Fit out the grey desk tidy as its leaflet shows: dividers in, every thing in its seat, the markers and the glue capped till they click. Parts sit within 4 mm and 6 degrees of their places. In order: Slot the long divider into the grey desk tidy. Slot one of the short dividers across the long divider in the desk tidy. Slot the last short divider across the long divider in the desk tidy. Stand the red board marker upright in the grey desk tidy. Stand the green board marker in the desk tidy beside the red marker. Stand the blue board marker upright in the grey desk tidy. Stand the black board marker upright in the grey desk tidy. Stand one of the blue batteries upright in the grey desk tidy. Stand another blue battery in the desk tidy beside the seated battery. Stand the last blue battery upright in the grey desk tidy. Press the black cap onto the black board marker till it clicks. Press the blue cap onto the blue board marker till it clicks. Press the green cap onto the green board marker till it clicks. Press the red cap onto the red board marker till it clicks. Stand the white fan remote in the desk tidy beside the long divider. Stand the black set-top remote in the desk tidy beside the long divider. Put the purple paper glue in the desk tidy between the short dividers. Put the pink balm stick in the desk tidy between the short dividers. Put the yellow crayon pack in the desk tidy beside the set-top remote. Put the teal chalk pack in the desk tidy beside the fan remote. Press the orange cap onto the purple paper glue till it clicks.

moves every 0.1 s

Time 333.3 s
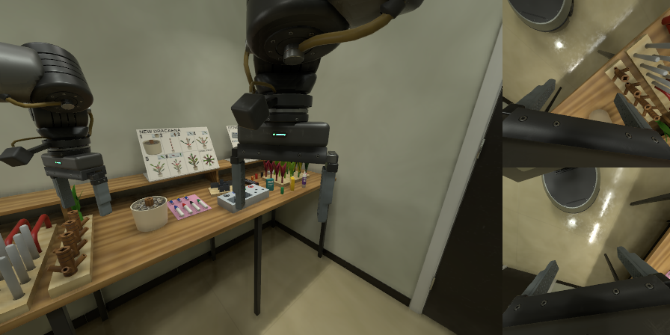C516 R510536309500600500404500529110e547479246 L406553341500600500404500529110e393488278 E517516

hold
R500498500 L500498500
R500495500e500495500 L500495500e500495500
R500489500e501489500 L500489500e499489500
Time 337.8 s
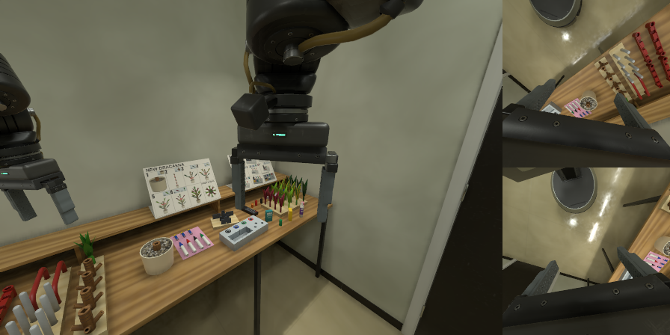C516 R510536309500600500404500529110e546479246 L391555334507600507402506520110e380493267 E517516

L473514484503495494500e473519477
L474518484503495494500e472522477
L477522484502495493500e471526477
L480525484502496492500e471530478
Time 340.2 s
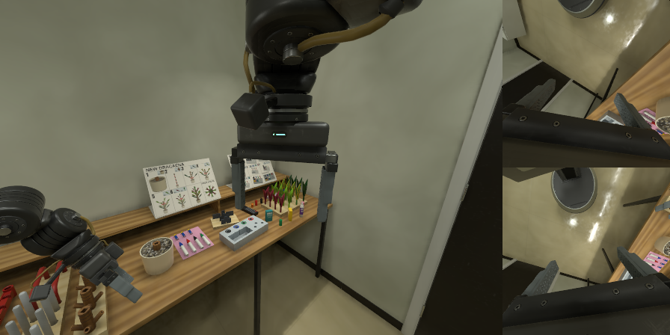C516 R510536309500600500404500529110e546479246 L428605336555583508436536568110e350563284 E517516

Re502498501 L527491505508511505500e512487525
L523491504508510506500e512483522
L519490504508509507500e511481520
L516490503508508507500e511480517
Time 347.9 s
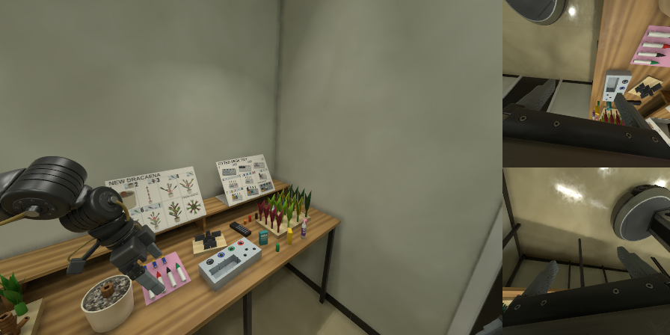C516 R643640315460591512471500404110e651561254 L442595339537591520453500588110e363542303 E517516

B563500503
B558500502
B552500502
B543500502
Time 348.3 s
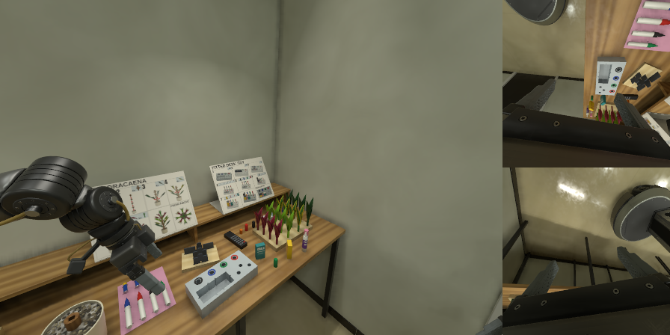C516 R643640315460591512471500404110e650561252 L442595339537591520453500588110e362542301 E517516

B534500502
B524500501
B513500501
B507500503
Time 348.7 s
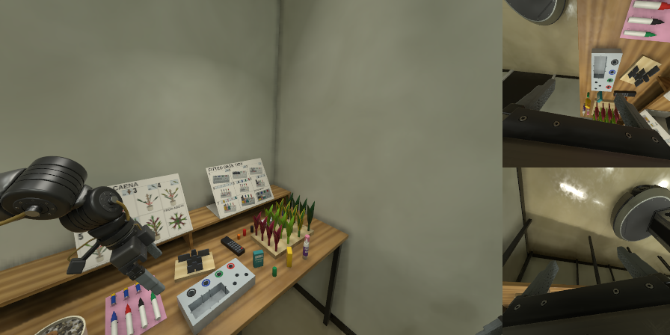C516 R643640315460591512471500404110e649561249 L442595339537591519453501588110e361542299 E517516

B512500515
B525501532
R499501504 L499502503500500500500 B539502550
R498503507 B549503560
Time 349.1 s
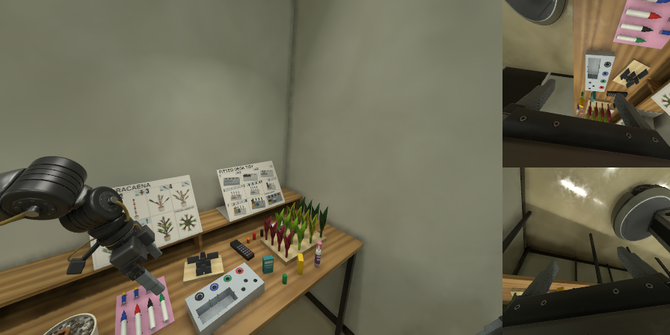C516 R643640316460591513471501404110e650561251 L442595340537591520452500588110e361542301 E517516

R498502505 L498502504 B555503566
B555503567
B550503562
B540502550
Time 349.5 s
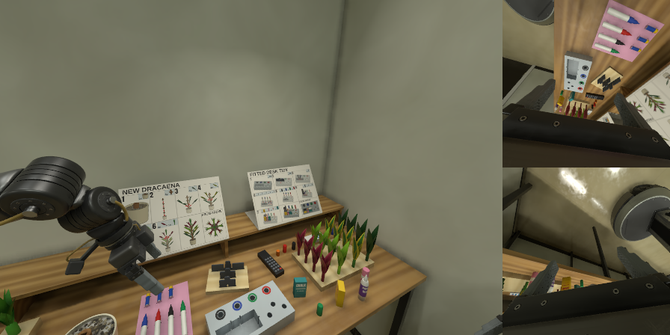C516 R643640315459591512471500404110e649561256 L441595339537591520453500588110e360542298 E517516

B527501533
R501498497 L501499497 B513501515
R502498495 L502498496
hold
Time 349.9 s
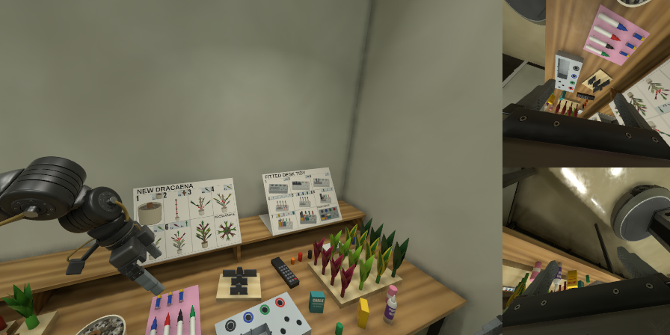C516 R643640315460591512471500404110e650561250 L442595339537591520453500588110e362542298 E517516

hold
R499500501
hold
hold
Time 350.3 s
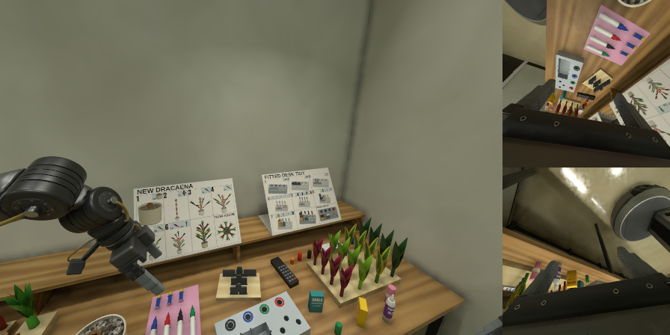C516 R643640315460591512471500404110e650561249 L442595339537591520453500588110e362542299 E517516

hold
hold
hold
hold
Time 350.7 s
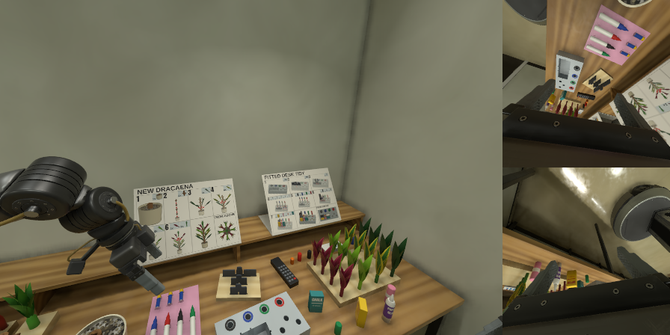C516 R643640315460591512471500404110e650561250 L442595339537591520453500588110e361542299 E517516

E501507
E505530
E510562
E515591
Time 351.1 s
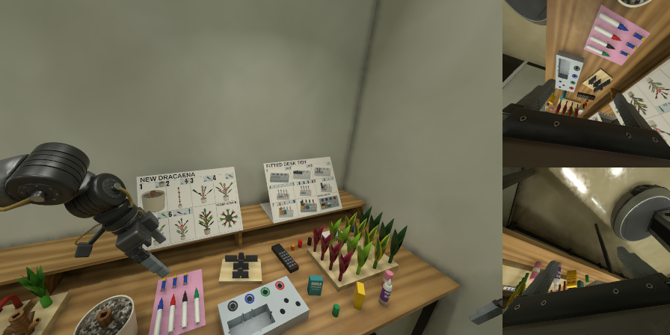C522 R645637313460591513470500405110e650559248 L444593340538591519454500589110e363539301 E518521

E517604
E515595
E511566
hold
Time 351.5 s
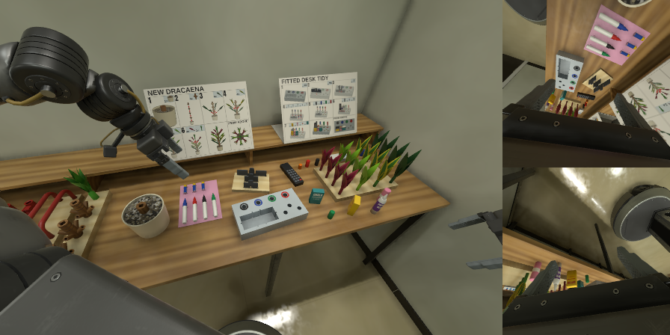C544 R649628307461591515464500407110e651550241 L450583346539591517459500591110e367530312 E521544

hold
hold
hold
hold
hold
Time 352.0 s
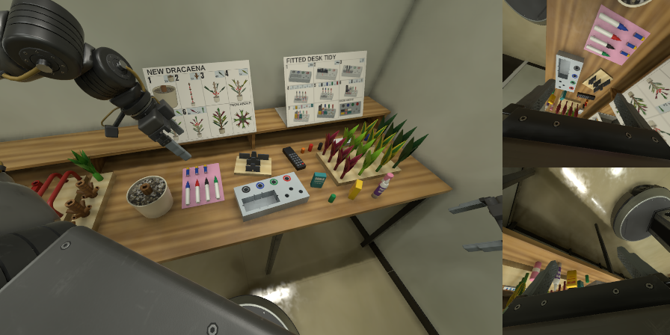C547 R650627306461591515463500407110e651548241 L452582347539591517460500592110e368529313 E522547

L506505507499502500480
L512510515499504501460
L520517525499506501460
L526522531499507502460
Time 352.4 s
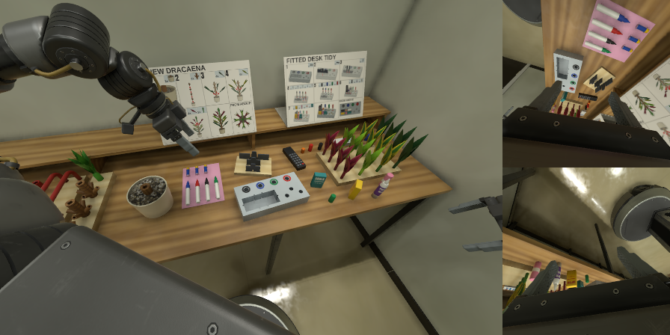C547 R650627306461591515463500407110e651548241 L457587354539591513466501594080e373528318 E522547

L530525535499508502460
L532526537499509502460e541494533
L533528538499509502462
L533528539500509503500
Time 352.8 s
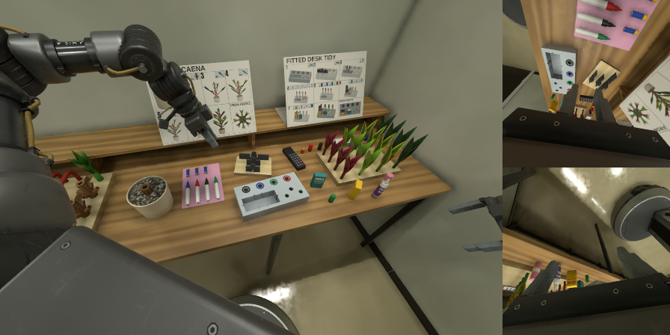C547 R650627306461591515463500407110e651549241 L470598368537593506477502597022e389526332 E522547

L533529538500509503500
L533528539500509503500
L533528538500509503500e556507525
L533528538501509503500e559508522
